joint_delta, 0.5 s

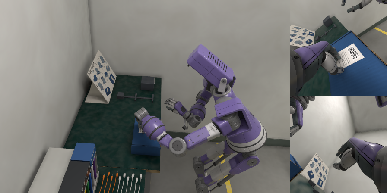R joints 34 39 -70 129 82 98 -112, 387 -178 944, 81 -55 -20, 29 8 95, 26, tips 15 26 125, 21 68 126, 4 67 125, -12 68 122. L joints 88 23 -56 82 80 -78 -41, 539 9 872, 0 4 -100, -4 100 4, 31, tips 15 -24 124, 21 -69 125, 4 -70 125, -12 -71 122. Torso joints 393. Base. Camera 499 1317 2065, 2 -82 -58, -100 -6 4

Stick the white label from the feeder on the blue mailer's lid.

R500499500500499500499534t500481500i500519500m500519500r500520500 L518545506556525486539539t500519500i500478499m499479501r500482500
